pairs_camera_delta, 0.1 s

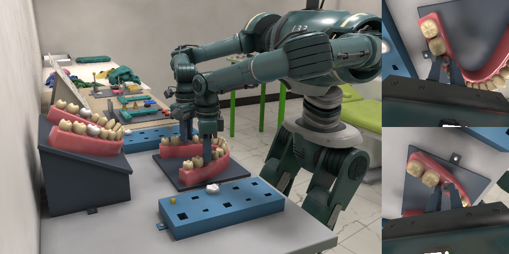R -15 33 1105, 1 95 32, 54 -28 80, 18. L 46 82 967, 2 94 33, -3 -33 94, 19. Base. Camera 469, -2 -94 -33

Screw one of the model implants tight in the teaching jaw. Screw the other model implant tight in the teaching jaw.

R: position x=+0 y=+0 z=+0 rotation rx=-0.2 ry=-11.8 rz=-4.1 grip=+15 | L: rotation rx=-0.2 ry=-11.8 rz=-4.1 grip=+10 | base forward=+0 left=+0 turn_left=+0.0
